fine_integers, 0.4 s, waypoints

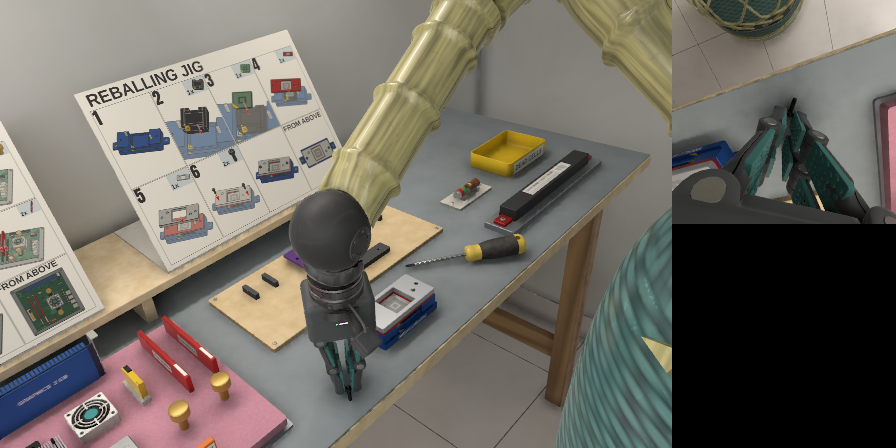R 470 93 20, 8 -5 -100, 47 88 0, 8. Camera 32 380 570, 70 -48 -53, -60 -79 -9
47004,9319,2032,7420,29588,-380,795

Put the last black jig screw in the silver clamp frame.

47305,7719,5304,8479,28276,-864,45
